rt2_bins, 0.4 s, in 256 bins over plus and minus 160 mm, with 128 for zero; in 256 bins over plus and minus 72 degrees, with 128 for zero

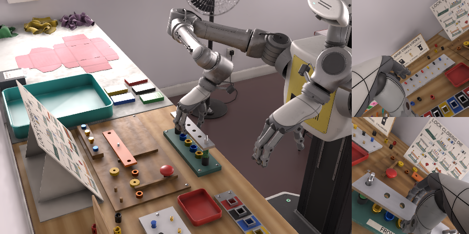R 517 -126 97, 1 0 -100, 100 0 1, 41, tips 14 21 134, 26 79 135, 7 79 135, -12 47 60. L 518 319 296, 0 0 -100, -100 0 0, 104, tips 9 10 133, 25 -112 135, 7 -113 135, -11 -113 131. Base. Camera 1088 926 882, -37 -76 -53, -90 44 0

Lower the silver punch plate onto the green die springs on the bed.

0 128 128 139 128 128 128 137 127 124 128 128 132 128 128 133 128 128 128 129 128 128 128 128 128 128 0 128 128 128 128 128 128 128 128 128 128 128 128 128 128 128
